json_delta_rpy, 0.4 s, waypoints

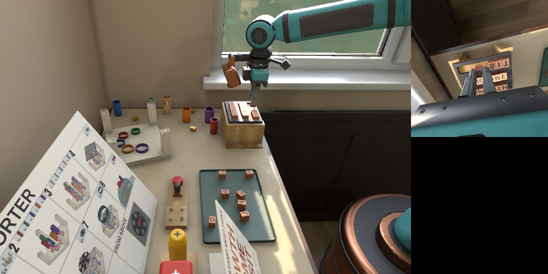R 640 -283 125, -1 0 -100, 1 100 0, 14. Camera 871 588 572, -7 -82 -56, -100 6 3

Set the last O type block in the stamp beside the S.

{"arm": {"position": {"x": 1.0, "y": 0.3, "z": -16.4}, "rotation": {"roll": 0.1, "pitch": 0.6, "yaw": 0.0}, "grip": 0.00}}
